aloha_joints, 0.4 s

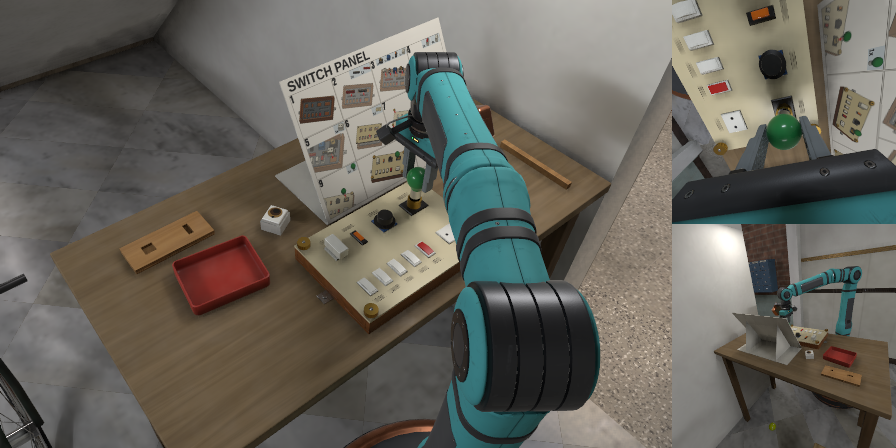R joints 50 -9 110 0 79 53, 379 -382 954, 0 0 -100, 98 -22 0, 43. Base. Camera -13 387 1710, 42 -55 -72, -78 -62 2
[0.878, -0.164, 1.918, 0.000, 1.385, 0.917, 0.39, 0.000, 0.000, 0.000]

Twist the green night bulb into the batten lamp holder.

[0.876, -0.162, 1.933, 0.000, 1.368, 0.918, 0.31, 0.000, 0.000, 0.000]
